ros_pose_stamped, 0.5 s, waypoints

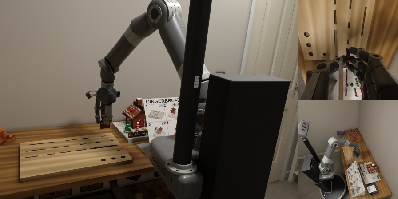R 564 251 143, 10 1 -99, 99 11 10, 3, tips 0 -15 176, 30 10 178, 0 11 179, -30 10 178. Base. Camera -630 497 594, 90 -36 -26, -35 -93 7
pose: {position: {x: 0.5642, y: 0.2513, z: 0.1429}, orientation: {x: 0.667, y: 0.743, z: 0.039, w: 0.033}}
gripper: {position: 0.0026}
thumb: {thumb_x: 0.0000, thumb_y: -0.0147, thumb_z: 0.1759}
index: {index_x: 0.0303, index_y: 0.0103, index_z: 0.1780}
middle: {middle_x: 0.0000, middle_y: 0.0112, middle_z: 0.1788}
ring: {ring_x: -0.0303, ring_y: 0.0102, ring_z: 0.1781}
base: {forward: 0.0000, left: 0.0000, turn_left: 0.000}

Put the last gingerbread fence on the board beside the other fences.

pose: {position: {x: 0.6145, y: 0.0607, z: 0.1695}, orientation: {x: 0.665, y: 0.745, z: 0.041, w: 0.039}}
gripper: {position: 0.0003}
thumb: {thumb_x: 0.0000, thumb_y: -0.0086, thumb_z: 0.1741}
index: {index_x: 0.0303, index_y: 0.0080, index_z: 0.1772}
middle: {middle_x: 0.0000, middle_y: 0.0070, middle_z: 0.1776}
ring: {ring_x: -0.0303, ring_y: 0.0082, ring_z: 0.1773}
